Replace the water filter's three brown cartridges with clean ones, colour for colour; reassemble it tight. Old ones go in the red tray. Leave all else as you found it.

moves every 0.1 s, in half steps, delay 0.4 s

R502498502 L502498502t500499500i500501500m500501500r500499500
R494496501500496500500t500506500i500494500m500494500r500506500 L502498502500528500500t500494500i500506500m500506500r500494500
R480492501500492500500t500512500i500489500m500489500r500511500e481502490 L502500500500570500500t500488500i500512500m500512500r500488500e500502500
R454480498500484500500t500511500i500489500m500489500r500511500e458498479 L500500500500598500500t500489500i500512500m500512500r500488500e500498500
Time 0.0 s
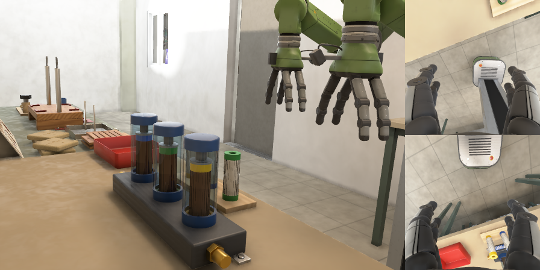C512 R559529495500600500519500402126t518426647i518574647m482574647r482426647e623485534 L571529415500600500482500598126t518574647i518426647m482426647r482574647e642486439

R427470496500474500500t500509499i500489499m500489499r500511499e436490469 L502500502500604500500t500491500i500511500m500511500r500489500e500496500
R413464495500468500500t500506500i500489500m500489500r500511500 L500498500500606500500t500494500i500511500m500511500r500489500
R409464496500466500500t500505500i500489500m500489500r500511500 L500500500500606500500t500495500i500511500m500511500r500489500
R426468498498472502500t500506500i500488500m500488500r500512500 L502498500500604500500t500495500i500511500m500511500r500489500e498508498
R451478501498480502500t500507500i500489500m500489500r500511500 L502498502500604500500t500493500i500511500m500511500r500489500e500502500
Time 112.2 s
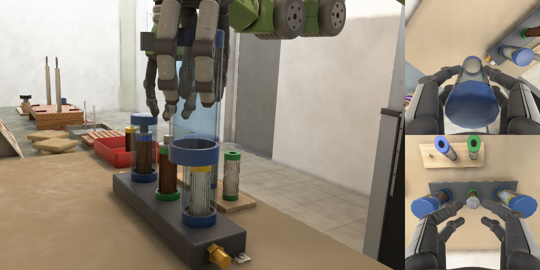C512 R487526409501600501553501415033t518476646i518524646m482524646r482476647e544477460 L501510345500600500521500598036t519525645i518474645m482474645r482526645e568464381

Li502553465m502553464r502447463
Li502553465m502553464r502447463
Li502553465m502553464r502447463
L501496506i502553465m502553464r502447463
Li502553465m502553464r502447463
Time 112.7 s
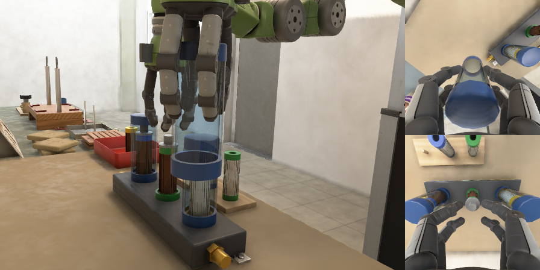C512 R487529409500600500553500415033t518476646i518524646m482524646r482476647e544478461 L501513345500600500521500598036t519526645i518474645m482474645r482526645e568465381

Li502553465m502553464r502447463
L503498503i502553465m502553464r502447463
Li502553465m502553464r502447463
R502500502 Li502553465m502553464r502447463
R503510503 Li502553465m502553464r502447463
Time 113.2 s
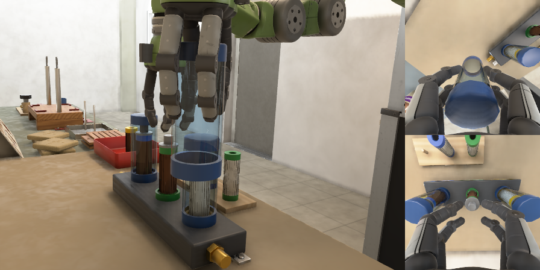C512 R487529409500600500553500415033t518476646i518524646m482524646r482476647e544478461 L501513345500600500521500598036t518526645i518474645m482474645r482526645e568465381

R503524505 Li502553465m502553464r502447463
R503538505e501508504 Li502553465m502553464r502447463
R503544503 Li502553465m502553464r502447463
R503540503 Li502553465m502553464r502447463
R503532503t500502500i500497500m500498500r500503500 Li502553465m502553464r502447463
R500516502t500508500i500492500m500493500r500508500 Li502553465m502553464r502447463
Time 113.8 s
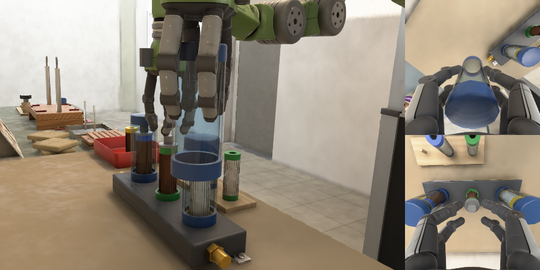C512 R487533410500600500553500415033t518476646i518524646m482524646r482476647e544480461 L501513345500600500521500598036t518526645i518474645m482474645r482526645e568465381

R501506504t500511500i500488500m500489500r500511500 Li502553465m502553464r502447463
Rt500505500i500495500m500495500r500501500 Li502553465m502553464r502447463
Rt500506498i500490497m500491497r500510497 Li502553465m502553464r502447463
R502498502t500502500i500498500m500499500r500502500 Li502553465m502553464r502447463
Ri500497499m500498499r500503499 Li502553465m502553464r502447463
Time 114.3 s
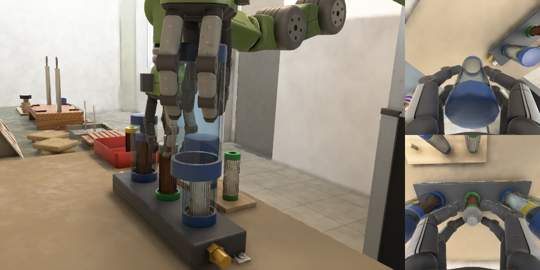C512 R487541410500600500553500415024t518480646i518520647m482521646r482480647e545483461 L501513345500600500521500598036t518526645i518474645m482474645r482526645e568465381

Rt500509496i500485494m500486495r500513494 Li502553465m502553464r502447463
Rt500518491i500474486m500474487r500525487 Li502553465m502553464r502447463
Rt500514493i500479490m500479491r500521490 Li502553465m502553464r502447463
Li502553465m502553464r502447463
Li502553465m502553464r502447463
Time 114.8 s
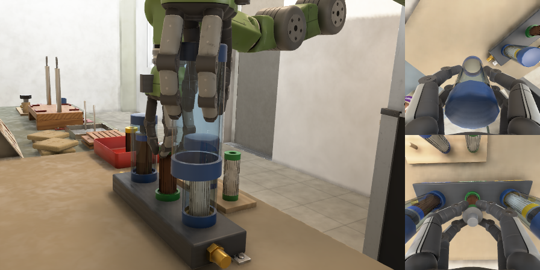C512 R487541410500600500553500415011t518486646i518514646m482515646r482486646e545483462 L501513345500600500521500598036t518526645i518474645m482474645r482526645e568465381

Rt500513494i500480490m500481491r500521490 Li502553465m502553464r502447463
R501496504m500480490 Li503553465m502553464r502447463
R501494504i500479489r500522489 Li503553465m502553464r502447463
Rt499513493m500479489 Li503553465m503553464r502447463
Rt499514493i500477487m500477488r500524487 Li503553465m503553464r502447463
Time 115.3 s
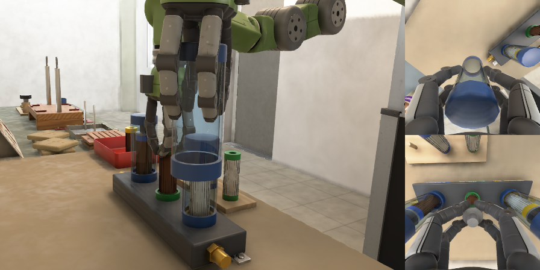C512 R487542410500600500553500415005t519489645i518510645m482511645r482488645e545483462 L501513345500600500521500598036t518526645i518474645m482474645r482526645e568465381

Rt499515492i500475486m500475487r500526486 Li503553465m503553464r502447463
Rt499517491i500473484m500473485r500528484 Li503553465m503553464r502447463
R501490504 Li503553465m503553464r502447463
R503480503 Li503553465m503553464r502447463
R502466502 Li503553465m503553464r502447463
R502458502 Lt499462480i503553465m503553464r503447463
R503444503 Li503553465m503553464r503447463
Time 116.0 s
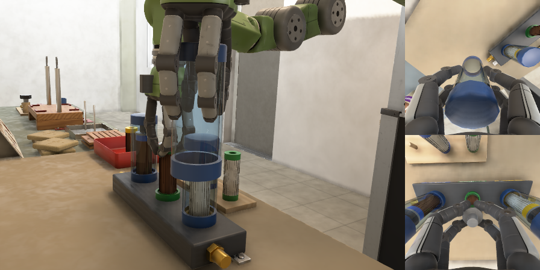C512 R487542410500600500553500415004t519490644i518510645m482511644r482488645e545483462 L501513345500600500521500598036t518526645i518474645m482474645r482526645e568465381

R503414505 Li503553465m503553464r503447463
R504416518 Li503553465m503553464r503447463
R506446536 Li503553465m503553464r503447463
R507472560 Li503553465m503553464r503447463
R507486585 Li503553465m503553464r503447463
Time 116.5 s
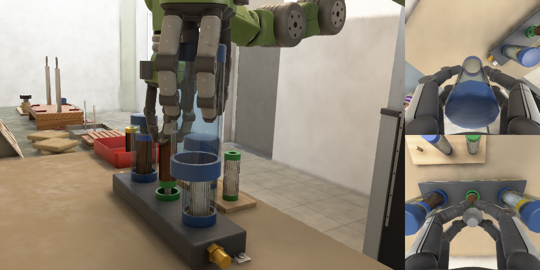C512 R487531410500600500553500415003t519491644i518510644m482510644r482488645e545478461 L501513345500600500521500598036t518526645i518474645m482474645r482526645e568465381

R509496605 Li503553465m503553464r503447463
R513500612 Li503553465m503553464r503447463
R509500613 Li503553465m503553464r503447463
R500502611t498516491i501473485m501474485r501528484 Li503553465m503553464r503447463
R489504607 Li503553465m503553464r503447463
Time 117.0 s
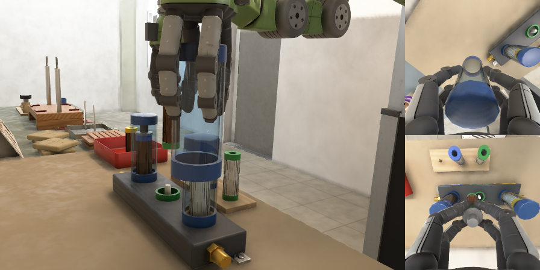C512 R488519424499600499553500415003t519491644i518510644m482510644r482488645e550477472 L501513345500600500521500598036t518526645i518474645m482474645r482526645e568465381

R477504606i501473485m501474485r501528484 Li503553465m503553464r503447463
R466502604i501473485m501474485r501528484 Li503553465m503553464r503447463
R459502601i501473485m501474485r501528484 Li503553465m503553464r503447463
R457500600i501473485m501474485r501528484 Li503553465m503553464r503447463
R459500599i501473485m501474485r501528484 Li503553465m503553464r503447463
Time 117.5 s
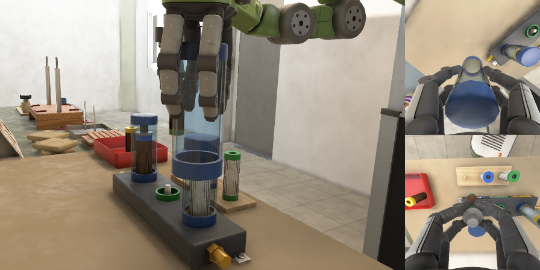C512 R487519454500600499553500415003t519491644i518510644m482511644r482488645e555478485 L501513345500600500521500598036t518526645i518474645m482474645r482526645e568465381

R457500600i502473485m501474485r501528484e467484528 Li503553465m503553464r503447463
R457498598i502473485m502474485r502528484 Li503553465m503553464r503447463
R457498598i502474485m502474485r502528484 Li503553465m503553464r503447463
R457500598i502474485m502474485r502528484 Li503553465m503553464r503447463
R456498596i502474485m502473485r502528484 Li503553465m503553464r503447463
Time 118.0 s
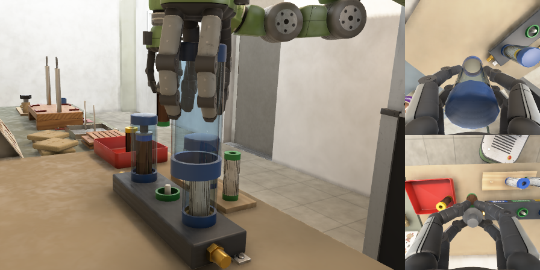C512 R475520481500600500553500415003t519491644i518510645m482510644r482488645e548475493 L501513345500600500521500598036t518526645i518474645m482474645r482526645e568465381

R460498593i502473485m502473485r502528484 Li503553465m503553464r503447463
R467498579i502474485m502473485r502528484 Li503553465m503553464r503447463
R477498554i502474485m502473485r502528484 Li503553465m503553464r503447463
R488496529i502474485m502473484r502528484 Li503553465m503553464r503447463
R498496511i502474485m502473484r502528484 Li503553465m503553464r503447463
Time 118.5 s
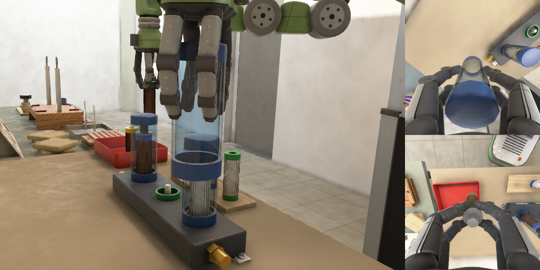C512 R463520507501600500553499415003t519491644i518510644m482510644r482488645e537471503 L501513345500600500521500598036t518526645i518474645m482474645r482526645e568465381

Ri502474485m502473484r502528484 Li503553465m503553464r503447463
Ri502474485m502473484r502528484 Li503553465m503553464r503447463
Ri502474485m502473484r502528484 Li503553465m503553464r503447463
Rt498516492i502474485m502473484r502528484 Li503553465m503553464r503447463
Ri502474485m502473484r502529484 Li503553465m503553464r503447463
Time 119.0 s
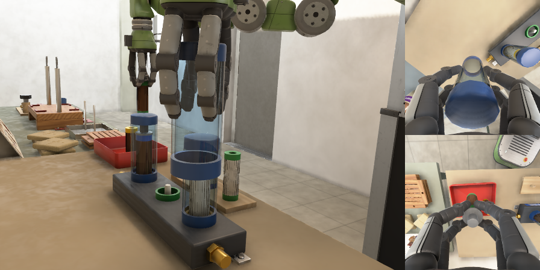C512 R458520518500600500553500415003t519491644i518510644m482510644r482488645e533470506 L501513345500600500521500598036t518526645i518474645m482474645r482526645e568465381

R502500498i502474485m502473484r502529484 Li503553465m503553464r503447463
Ri502474485m502473484r502528483 Li503553465m503553464r503447463
Ri502474485m502473484r502528483 Li503553465m503553464r503447463
Ri502474485m502473484r502528483 Li503553465m503553464r503447463
Ri502474485m502473484r502528484 Li503553465m503553464r503447463
R504502499i502474485m502473484r502528484 Li503553465m503553464r503447463
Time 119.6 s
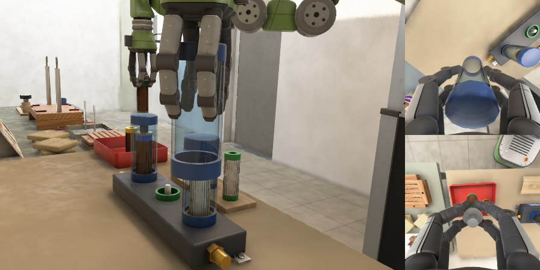C512 R458520518500600500553500415003t519490644i518510644m482511644r482488645e533470506 L501513345500600500521500598036t518526645i518474645m482474645r482526645e568465381

R504514499i502474485m502473484r502528484 Li503553465m503553464r503447463
R503532497i502474485m502473484r502528484 Li503553465m503553464r503447463
R503558497i502474485m502473484r502528484 Li503553465m503553464r503447463
R504580499i503474485m502473484r502528484 Li503553465m503553464r503447463
R504592499i503474485m503473484r503528484 Li503553465m503553464r503447463
R502588500i503474486m503473484r503528484 Li503553465m503553464r503447463
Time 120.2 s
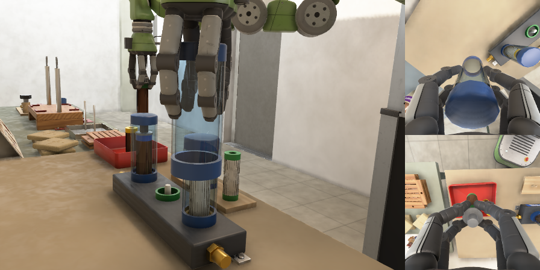C512 R458524517500600500553500415003t519490644i518510644m482511644r482488645e534472506 L501513345500600500521500598036t518526645i518474645m482474645r482526645e568465381

R502568502i503474486m503473484r503528484 Li503553465m503553464r503447463
R504548501t499512494i502480490m502479489r502522489 Li503553465m503553464r503447463
R504530501t499504498i501493497m501492497r501508497 Li503553465m503553464r503447463
R504518499t500499500i500501500m500501500r500499500 Li503553465m503553464r503447463
R502506500t500499500m500501500r500499500 Li503553465m503553464r503447463
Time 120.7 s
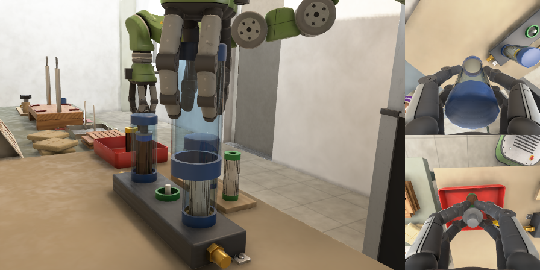C512 R458546517501600500553500415003t519490644i518510645m482511644r482488645e534482506 L501513345500600500521500598036t518526645i518474645m482474645r482526645e568465381

Rt500499500i500502500m500501500r500499500 Li503553464m503553464r503447462
Rt500498500i500502500m500502500r500498500 Li503553464m503553464r503447462
Rt499493500i500507500m500506500r500494500 Li503553465m503553464r503447463
Rt499489501i500510501m500510501r500490501 Li503553465m503553464r503447463
R502498502t499489501i500512501m500510501r500490501e496490501 Li503553465m503553464r503447463e498502498
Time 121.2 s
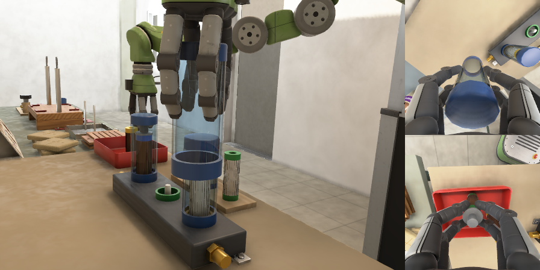C512 R458551517500600500553500415008t519488645i518512645m482513645r482486645e534484506 L501513345500600500521500598036t518526645i518474645m482474645r482526645e568465381

R502486502t500495501i500506501m500506501r500495501 Li503553465m503553464r503447463
R502476500t500499501i500502501m500502501r500499501 Li503553465m503553464r503447463
R497470497 Li503553465m503553464r503447463
R492470494 Li503553465m503553464r503447463
R486478491 Li503553465m503553464r503447463
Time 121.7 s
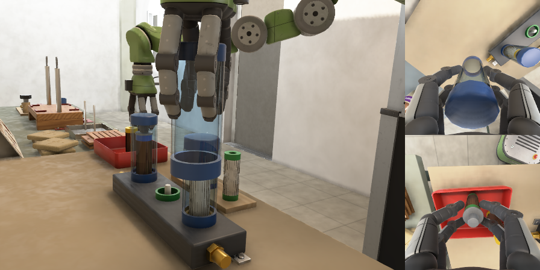C512 R458550517500600500553500415031t518476646i518523646m482523646r482476646e535483506 L501513345500600500521500598036t518526645i518474645m482474645r482526645e568465381

R482488492 Li503553464m503553464r503447462
R488494494 Li503553464m503553464r503447462
Li503553465m503553464r503447463
Li503553465m503553464r503447463
Li503553465m503553464r503447463
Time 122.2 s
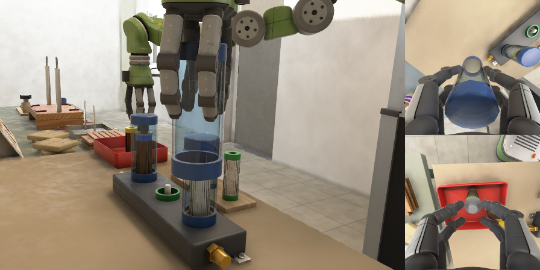C512 R455544515500600500553500415030t518477646i518523647m482523647r482477647e531479505 L501513345500600500521500598036t518526645i518474645m482474645r482526645e568465381

Li503553464m503553464r503447462
Li503553464m503553464r503447462
R504500499t500505500i500495500m500495500r500505500 Li503553464m503553464r503447462
R503502497 Li503553465m503553464r503447463
R505502497t500505500i500495500m500495500r500506500 Li503553465m503553464r503447463
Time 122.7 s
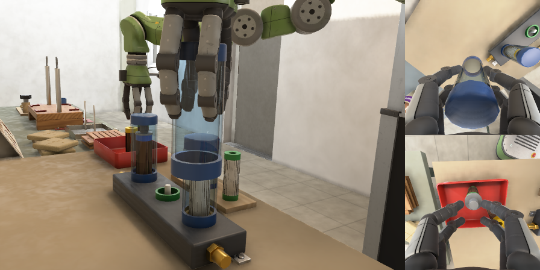C512 R454544515500600500553500415030t518477646i518523647m482523647r482477647e531479505 L501513345500600500521500598036t518526645i518474645m482474645r482526645e568465381

Rt500505500i500495500m500495500r500506500 Li503553464m503553463r503447462
Rt500505500i500495500m500495500r500506500 Li503553464m503553463r503447462
Rt500505500i500495500m500495500r500506500 Li503553464m503553464r503447462
Rt500499500i500499500m500495500r500505500 Li503553464m503553464r503447462
Rt500502499i500496499m500498499r500503499 Li503553465m503553464r503447463
Rt500507497i500490496m500493497r500508496 Li503553465m503553464r503447463
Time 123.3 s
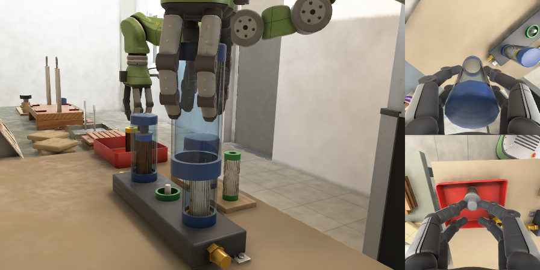C512 R454545515500600500553500415017t518484647i518517647m482517647r482484647e532480505 L501513345500600500521500598036t518526645i518474645m482474645r482526645e568465381

Rt500512496i500485494m500488494r500513494 Li503553464m503553463r503447462
R502490500t500513495i500483493m500487494r500513494 Li503553464m503553463r503447462
R502474500i500483493 Li503553464m503553463r503447462
R502458500i500482493m500490496r500509496 Li503553465m503553464r503447463
R504442499 Li503553465m503553464r503447463
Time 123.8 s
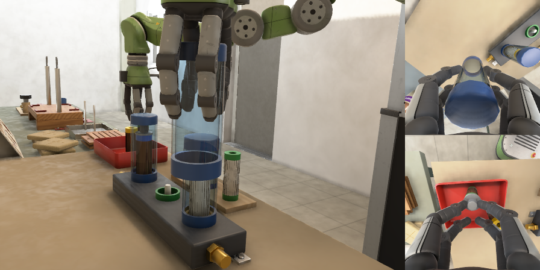C512 R455545515500600500553500415013t518486646i518515647m482510645r482492645e531480505 L501513345500600500521500598036t518526645i518474645m482474645r482526645e568465381

R511444487 Li503553464m503553463r503447462
R522462470 Li503553464m503553463r503447462
R538480448 Li503553464m503553463r503447462
R553492425 Li503553465m503553464r503447463
R562498412 Li503553465m503553464r503447463
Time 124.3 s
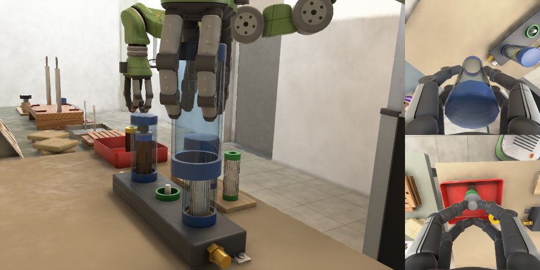C512 R455535514500600500553501415012t518487646i518515647m482507644r482495644e532476504 L501513345500600500521500598036t518526645i518474645m482474645r482526645e568465381

R566500409 Li503553464m503553463r503447462
R563500408 Li503553464m503553463r503447462
R563500408 Li503553464m503553463r503447462
R563500408 Li503553465m503553464r503447463
R563500408 Li503553465m503553464r503447463
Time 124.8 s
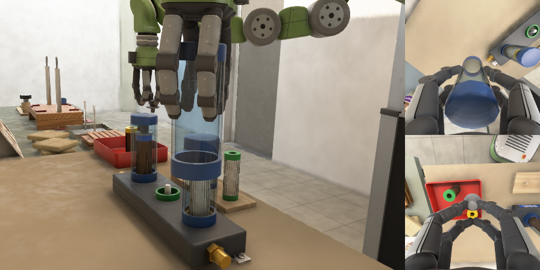C512 R467531496499600501553501415012t518487646i518515647m482507644r482495644e546481497 L501513345500600500521500598036t518526645i518474645m482474645r482526645e568465381

R566500409 Li503553464m503553463r503447462
R564500410 Li503553464m503553463r503447462
R564500410 Li503553464m503553463r503447462
R563500408 Li503553465m503553464r503447463
R564500410 Li503553465m503553464r503447463
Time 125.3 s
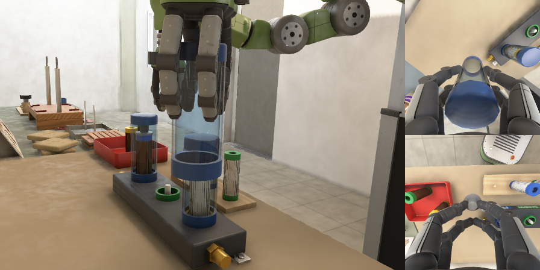C512 R484531471499600501553501415012t518487646i518515647m482507644r482495644e559485490 L501513345500600500521500598036t518526645i518474645m482474645r482526645e568465381

R564500410 Li503553464m503553463r503447462
R562500412 Li503553464m503553463r503447462
R562500412 Li503553464m503553463r503447462
R553500427 Li503553464m503553463r503447462
R538498448 Li503553464m503553463r503447462
